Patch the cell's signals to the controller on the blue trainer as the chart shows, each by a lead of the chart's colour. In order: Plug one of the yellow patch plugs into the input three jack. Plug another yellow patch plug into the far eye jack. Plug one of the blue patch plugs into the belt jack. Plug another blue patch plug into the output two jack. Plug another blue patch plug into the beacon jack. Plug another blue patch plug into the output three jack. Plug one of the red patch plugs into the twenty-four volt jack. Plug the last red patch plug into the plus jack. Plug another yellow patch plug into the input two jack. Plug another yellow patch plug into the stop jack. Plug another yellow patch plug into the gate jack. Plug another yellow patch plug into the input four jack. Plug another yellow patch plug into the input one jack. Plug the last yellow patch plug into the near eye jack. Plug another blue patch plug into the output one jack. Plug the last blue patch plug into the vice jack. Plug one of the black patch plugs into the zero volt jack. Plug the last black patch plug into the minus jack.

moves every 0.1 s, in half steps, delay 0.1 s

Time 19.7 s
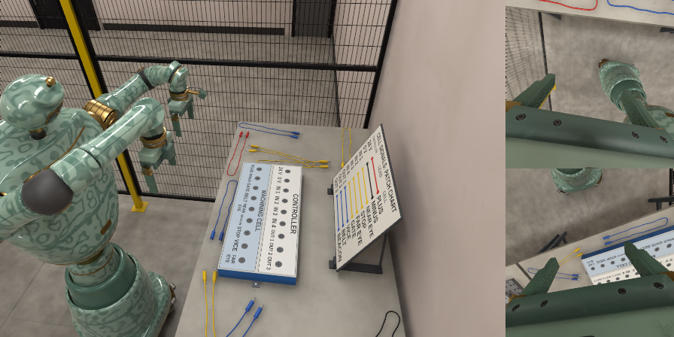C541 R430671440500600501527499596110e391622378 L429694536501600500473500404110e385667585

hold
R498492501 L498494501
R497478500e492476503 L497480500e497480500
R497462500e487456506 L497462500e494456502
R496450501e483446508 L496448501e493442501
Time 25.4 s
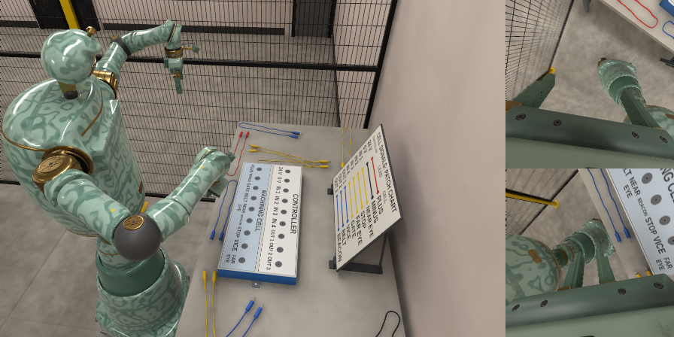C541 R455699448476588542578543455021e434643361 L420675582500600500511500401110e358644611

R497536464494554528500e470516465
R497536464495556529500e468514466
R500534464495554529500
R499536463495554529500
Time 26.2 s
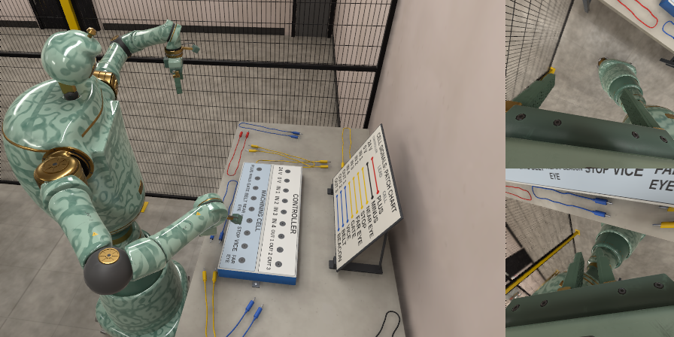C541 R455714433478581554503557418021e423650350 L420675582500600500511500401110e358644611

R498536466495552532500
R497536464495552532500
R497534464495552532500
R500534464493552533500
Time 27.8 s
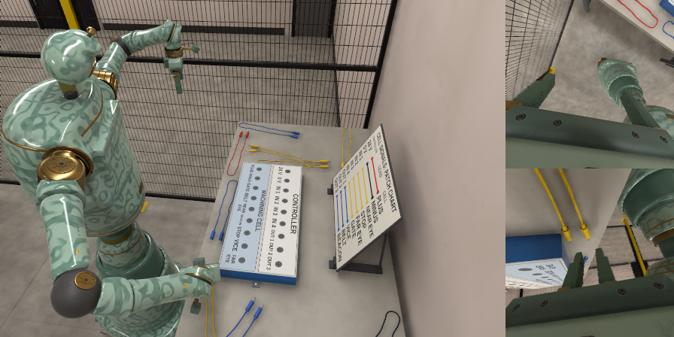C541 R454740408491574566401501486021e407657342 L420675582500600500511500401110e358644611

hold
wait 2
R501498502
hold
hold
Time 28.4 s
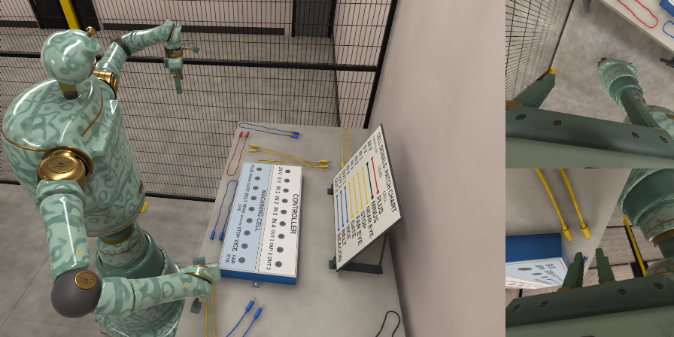C541 R454740408491574566401501486021e408657342 L420675582500600500511500401110e358644611

hold
R499514498
R499530496
R499538496500498500500
R499538496
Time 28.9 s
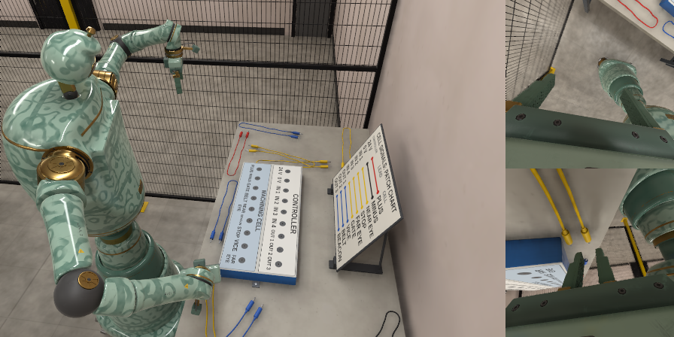C541 R454744408491574566401501486021e409659343 L420675582500600500511500401110e358644611

R499532498
R499524498
R500518500
R502512499
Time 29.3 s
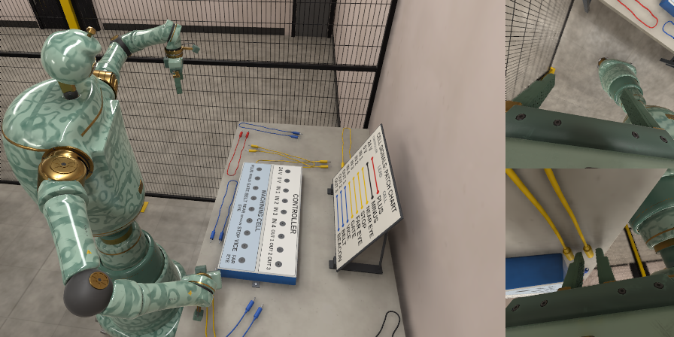C541 R454750407490574566401501485021e411661344 L420675582500600500511500401110e358644611

hold
R499504498
hold
hold
hold
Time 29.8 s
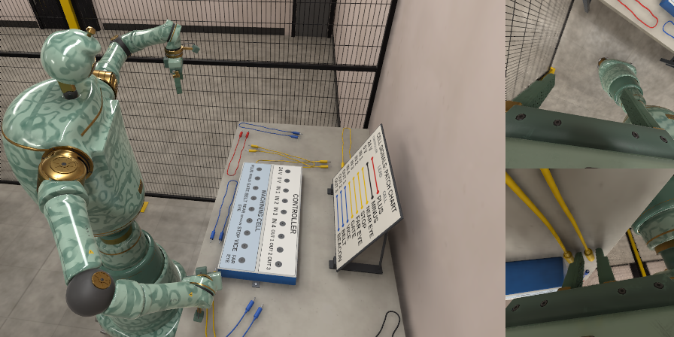C541 R454751408491574566401501485021e412662345 L420675582500600500511500401110e358644611

R499504498500500500479
hold
hold
hold
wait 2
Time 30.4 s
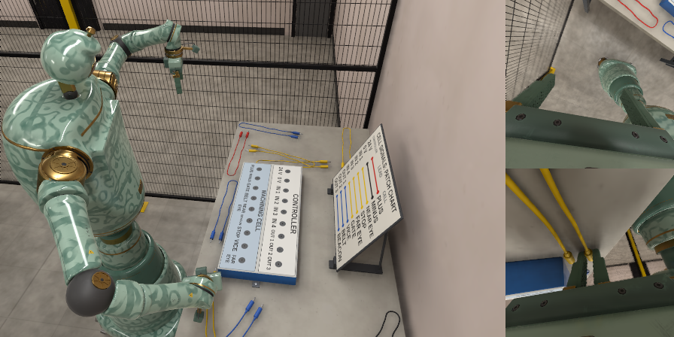C541 R454751407490574567401501485011e412662345 L420675582500600500511500401110e358644611

R500480497
R505450493
R511416488
R517400479
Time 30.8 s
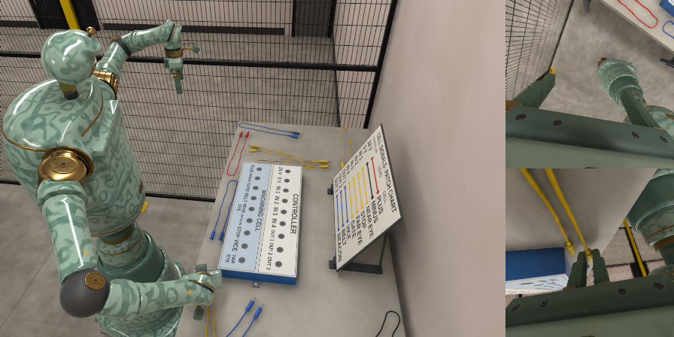C541 R455744406491574566401501485011e410660343 L420675582500600500511500401110e358644611

R539422456500498500500
R566454435
R587480426498494497500
R598494430494488489500e563504534
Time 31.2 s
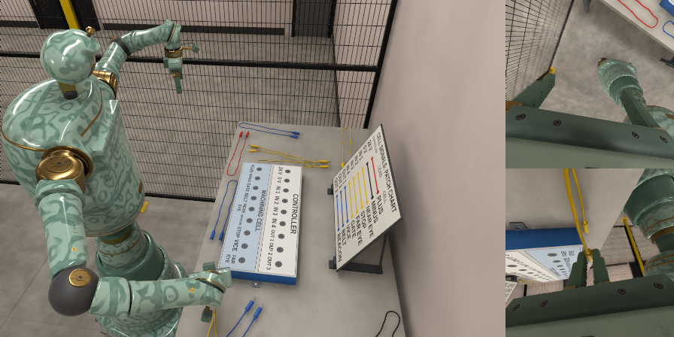C541 R468730394490575566401502483011e410655343 L420675582500600500511500401110e358644611

R604500448488480479500e577506546
R610500469484470470500e582502558
R600498497479464463500e568500553
R586492521478460459500
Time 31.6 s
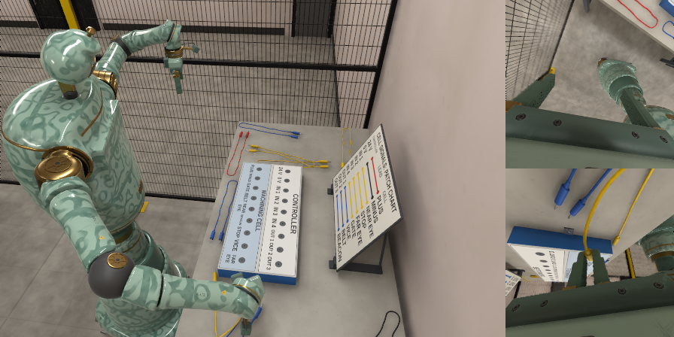C541 R487730386492581558407515466011e423655351 L420675582500600500511500401110e358644611

R572484540479458458500
R561480551481458457500
R551482561481460457500
R545488566481460457500
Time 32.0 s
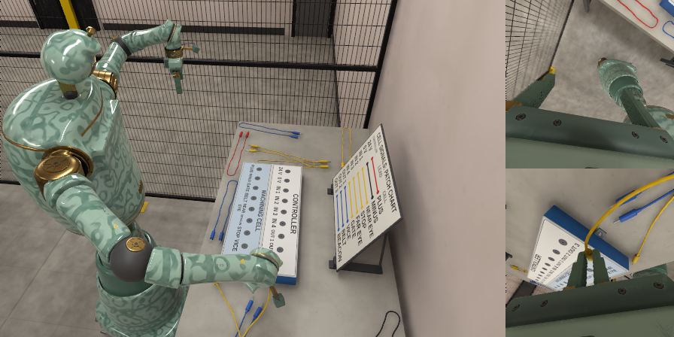C541 R503726397505590542433534434011e433653359 L420675582500600500511500401110e358644611

R539490571484458457500
R534490575484458457500
R531490578485460456500
R528490580486460457500
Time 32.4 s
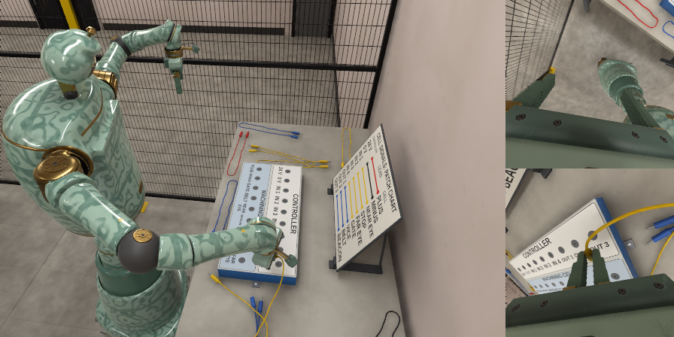C541 R510724411520591535464540416011e435652362 L420675582500600500511500401110e358644611

R525492583486460457500
R523492587484458457500
R520494589485458456500e523494533
R518494590486460457500e523496535
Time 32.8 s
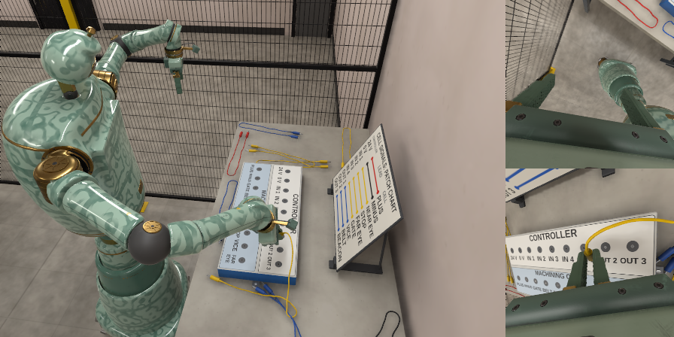C541 R515723429538586534504535406011e439652368 L420675582500600500511500401110e358644611

R517494592486460457500
R515496593485460456500
R513500597485460456500
R511506598486462457500
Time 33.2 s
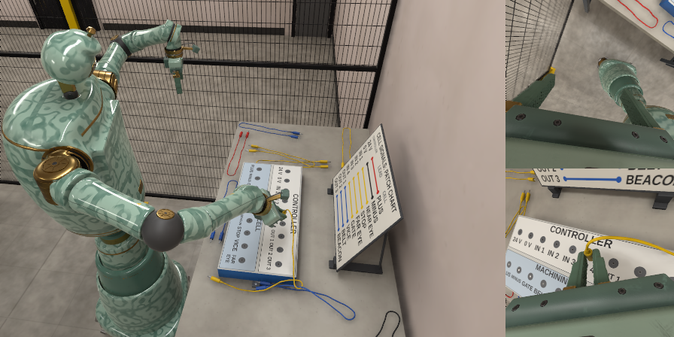C541 R519722449553575539541517410011e444652376 L420675582500600500511500401110e358644611

R509524579490470467500
R506536556494480479500
R504526528497492490500
hold
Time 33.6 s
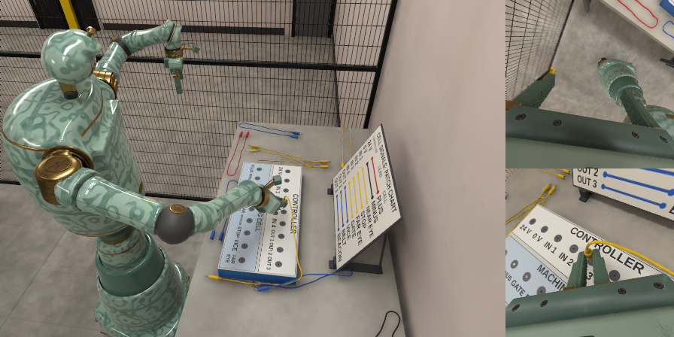C541 R521727465559567545560501420011e448660386 L420675582500600500511500401110e358644611

R499502498
R499500498500500500500
hold
R502502499
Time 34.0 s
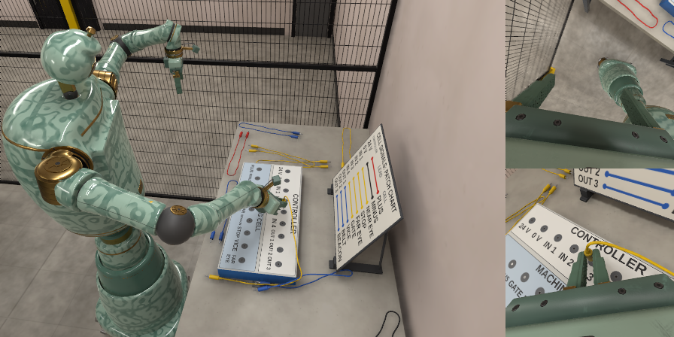C541 R521727465560566545560500420011e448661387 L420675582500600500511500401110e358644611

R500512500
R501520502
R501518502
R501512502
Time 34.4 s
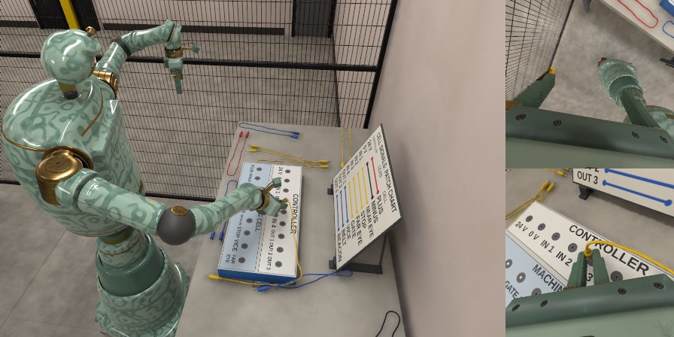C541 R521731465560566545560500420011e448664388 L420675582500600500511500401110e358644611

R500510500
R499510498
R499510498
R500512500e499506506
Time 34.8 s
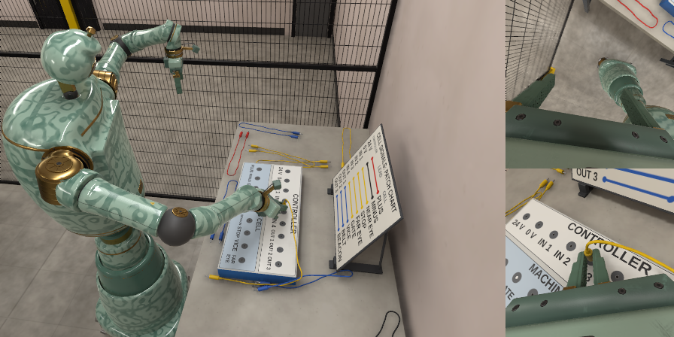C541 R521733465560566545560500420011e447665389 L420675582500600500511500401110e358644611

Re501502504
R500506500500500500500
hold
hold
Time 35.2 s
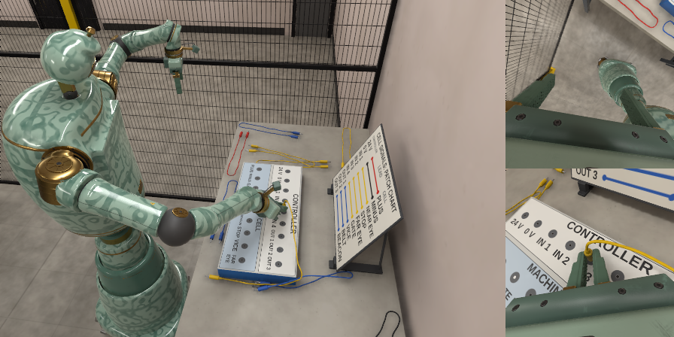C541 R521734465560566545560500420011e447666389 L420675582500600500511500401110e358644611

R500508500
R502514499498500501500
hold
R500512497
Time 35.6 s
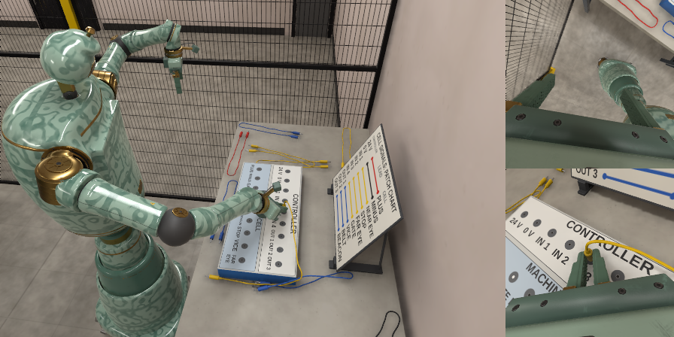C541 R521734465560566545560500420011e447666389 L419675582501600500511500401110e358644611

hold
hold
R500516497
R500520497497500502500
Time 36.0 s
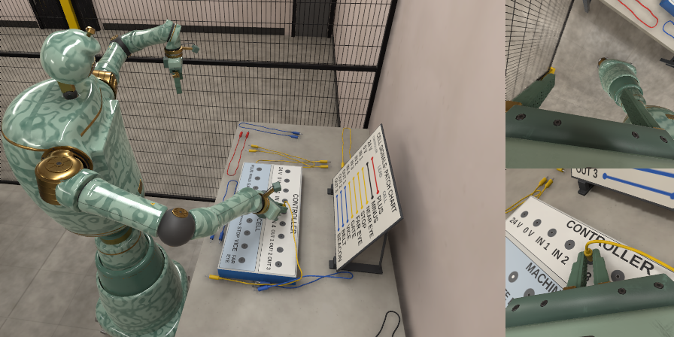C541 R521734465560566545560500420011e447666389 L419675582501600500511500401110e358644611

R500520497
R500520497497502505500
R500512497
hold
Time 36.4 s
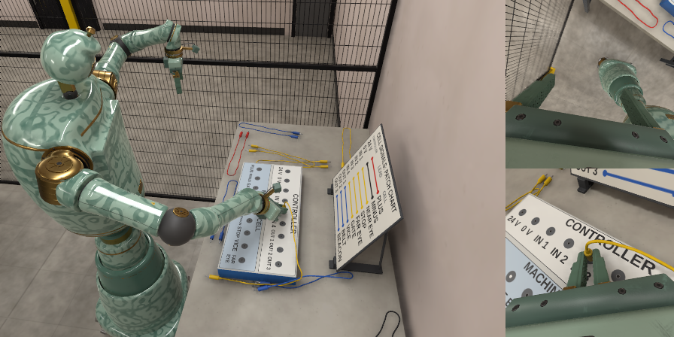C541 R521736465560567545560500420011e447667390 L420675582500600500511500401110e358644611

R500506497500500500500
R500502497
R500498497500502500500
R502496499502502499500
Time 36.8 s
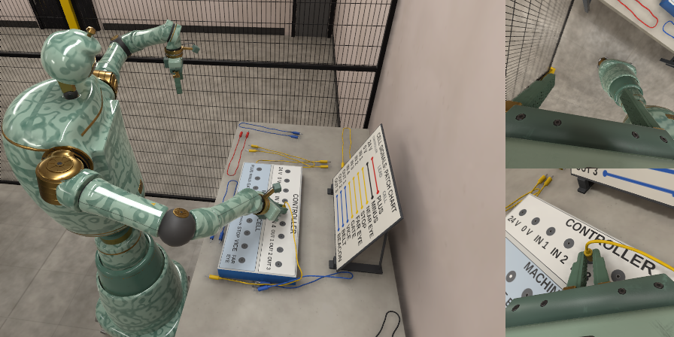C541 R521736465560566545560500420011e447667390 L420675582500600500511500401110e358644611

hold
R502494499
hold
hold
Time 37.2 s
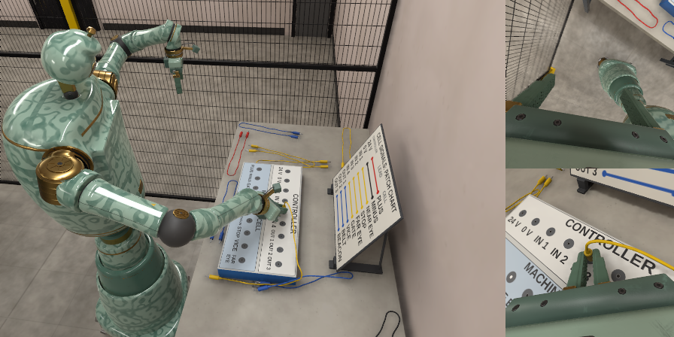C541 R521736465560566545560501420011e447667389 L420675582500600500511500401110e358644611

R502498499
R502500499499500498510
hold
hold
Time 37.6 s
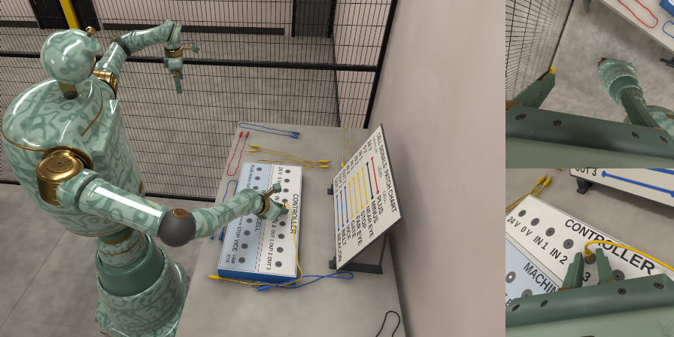C541 R521736465560566545560500420021e447667390 L420675582500600500511500401110e358644611

hold
R495494497
R479470486e496478470
R464442475e491460446
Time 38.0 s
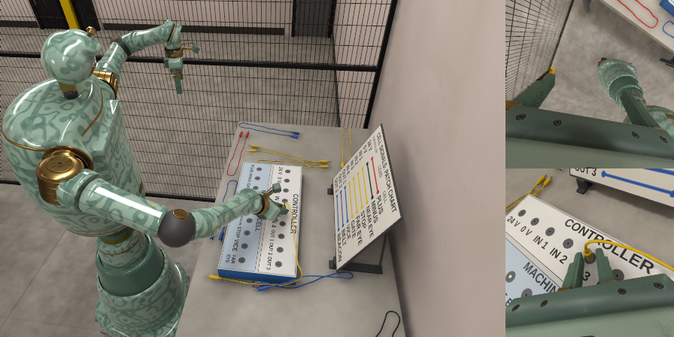C541 R520733464560566545560500420021e447665387 L420675582500600500511500401110e358644611

R461416470e487444439
R458402467500502503494e483432437
R441424452499510511500e476440437
R425460434498520520500e466456435
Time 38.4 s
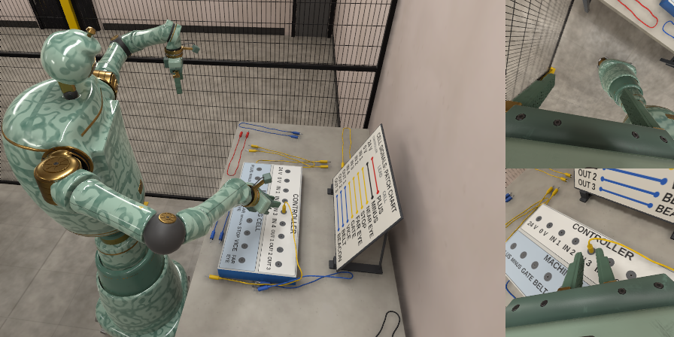C541 R512717457561567543558500419015e444656377 L420675582500600500511500401110e358644611

R418508425496526527500e466478445
R417550421493532533500e470496455
R419574424493534539500e476510470
R420576425492536542500e479508473
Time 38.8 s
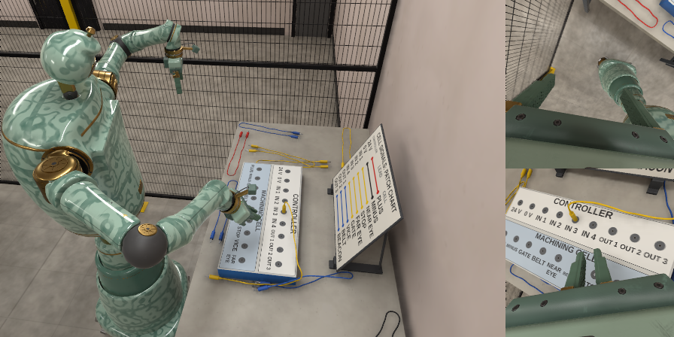C541 R493723440551581527536509407015e436651363 L420675582500600500511500401110e358644611

R419550421490538546500
R417520418490540549500
R418506419490540551500
R419508421490538551500
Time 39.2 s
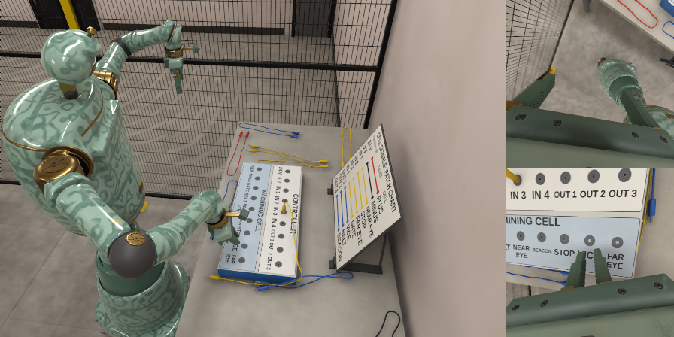C541 R476730423526596511505510401015e431650357 L420675582500600500511500401110e358644611

R423518423489536554500
R427532428491532553500
R447550450494522538500
R469558471496512521500
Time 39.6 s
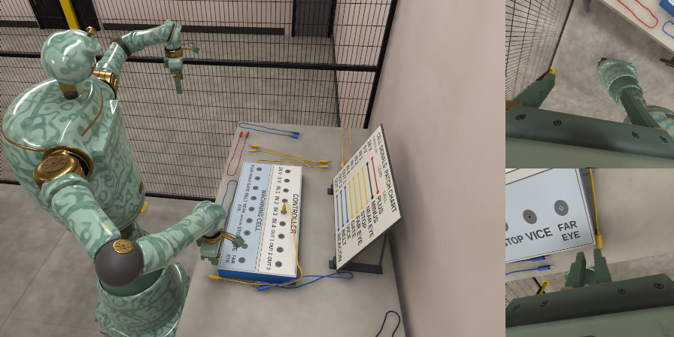C541 R463735410496600504482503402015e427649354 L420675582500600500511500401110e358644611

R487540487
hold
hold
hold
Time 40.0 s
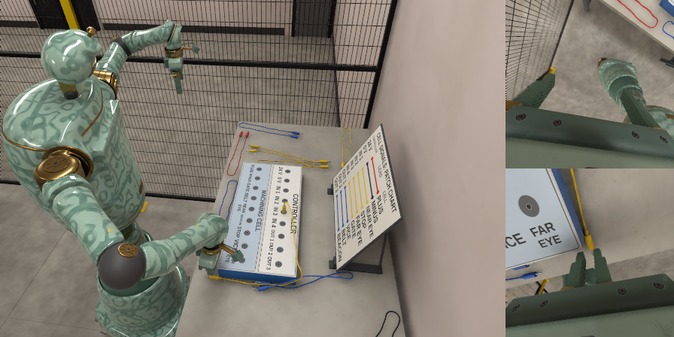C541 R461742407491600503479501402015e427653354 L420675582500600500511500401110e358644611

R482510504500498500500e500498500
R468524505500496500500
R465532505500496500500
R471532502500496500500
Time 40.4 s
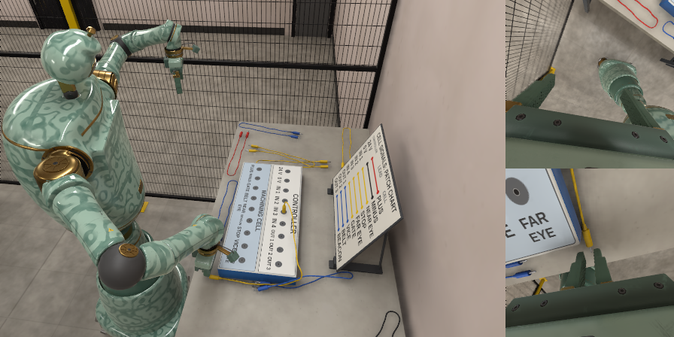C541 R457745408491600502481500402015e427653354 L420675582500600500511500401110e358644611

R483530501
R496526501
R500518500
R504508499
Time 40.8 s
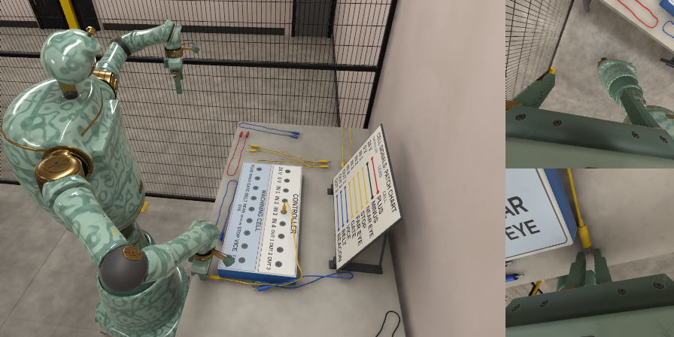C541 R454752408490600502482500402015e427657355 L420675582500600500511500401110e358644611

R513502497
R520500497
R525500496
R525500496
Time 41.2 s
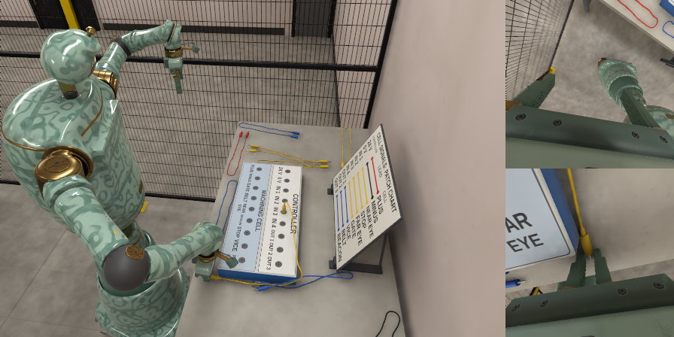C541 R457752408490600502482500402015e428657356 L420675582500600500511500401110e358644611

R518502496
R508504497
hold
hold
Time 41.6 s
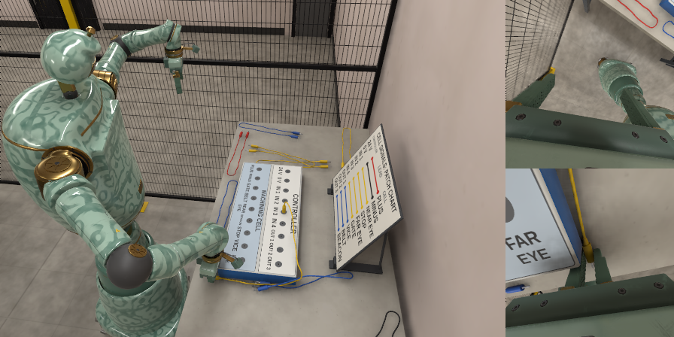C541 R460752407490600502482500402015e429658357 L420675582500600500511500401110e358644611

hold
hold
R502502499500500500485
hold
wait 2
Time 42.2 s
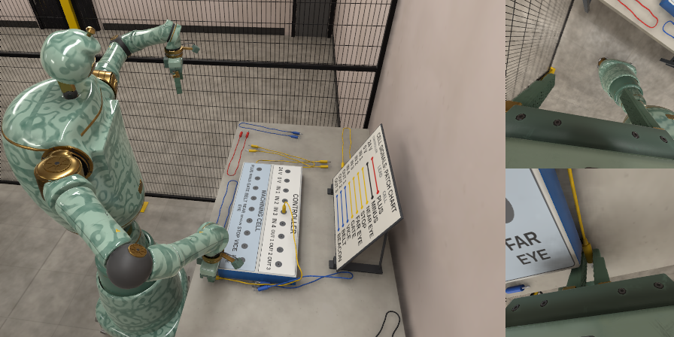C541 R460752407490599502482500402012e429658357 L420675582500600500511500401110e358644611

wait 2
R500470500
R500436500
R498408501
R498394501
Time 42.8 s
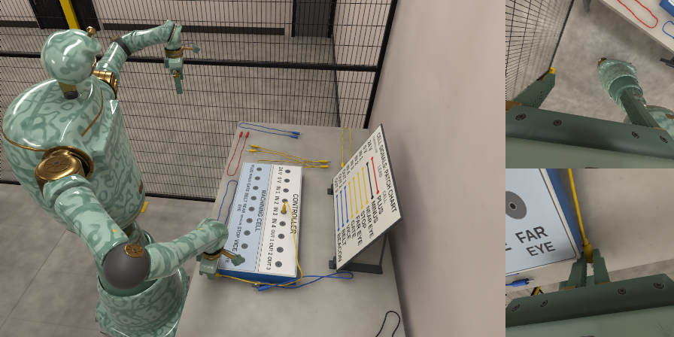C541 R460746407491600502482500402011e428654355 L420675582500600500511500401110e358644611

R500386503e484446482
R498390501
R498406501
R498426501
